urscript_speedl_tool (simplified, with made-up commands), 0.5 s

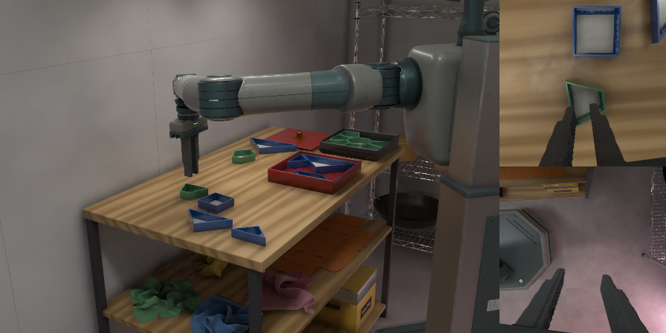R 795 409 1882, 0 100 0, 69 0 72, 52. L -184 555 1578, 0 100 0, -51 1 -86, 21. Base. Camera 637, 0 33 95, 100 1 0

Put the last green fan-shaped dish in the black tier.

right: speedl(in_tool([0.000, 0.000, 0.000, 0.00, 0.00, 0.00]), a=5)
right: rq_move(151)
left: speedl(in_tool([0.000, -0.001, 0.000, 0.00, 0.00, 0.00]), a=5)
left: rq_move(213)
set_base([0.000, 0.000, 0.000])
